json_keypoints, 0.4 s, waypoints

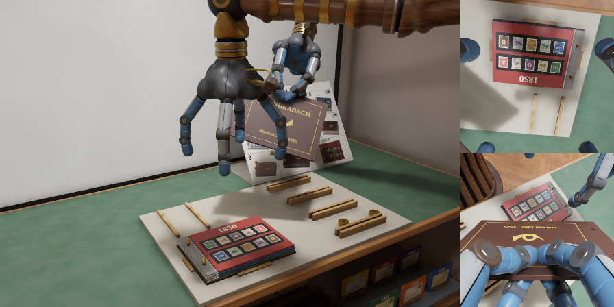R 646 -99 308, -40 58 -71, 91 33 -24, 5, tips 0 -12 177, 11 -1 177, -2 13 177, -13 1 177. L 528 113 249, 0 0 -100, -78 63 0, 164, tips 0 92 179, 92 0 179, 0 -92 179, -92 0 179. Base. Camera -116 474 506, 82 -45 -34, -49 -87 -2
{"right": {"points": [693.5, -168.2, 393.5, 634.4, -103.0, 311.0, 657.4, -94.7, 304.9], "thumb": [0.0, -11.8, 176.8], "index": [10.8, -0.7, 176.9], "middle": [-1.6, 13.0, 177.0], "ring": [-13.2, 0.8, 177.0]}, "left": {"points": [528.1, 112.8, 368.6, 456.8, 170.6, 248.3, 600.1, 54.8, 248.9], "thumb": [0.0, 91.8, 179.1], "index": [91.6, 0.0, 179.4], "middle": [0.0, -92.0, 179.1], "ring": [-91.6, 0.0, 179.5]}, "base": [0.0, 0.0, 0.000]}

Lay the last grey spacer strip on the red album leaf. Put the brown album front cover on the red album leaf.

{"right": {"points": [664.6, -162.6, 367.6, 607.1, -75.0, 308.1, 625.2, -70.5, 300.8], "thumb": [-4.0, 15.1, 157.7], "index": [-25.2, 13.3, 146.9], "middle": [10.4, -25.1, 145.0], "ring": [25.8, -16.1, 143.0]}, "left": {"points": [527.0, 69.5, 439.4, 440.0, 132.9, 319.3, 614.1, 6.0, 319.5], "thumb": [0.0, 119.9, 173.1], "index": [121.3, 0.0, 172.2], "middle": [0.0, -121.7, 171.9], "ring": [-121.2, 0.0, 172.3]}, "base": [0.1, -0.2, 0.000]}
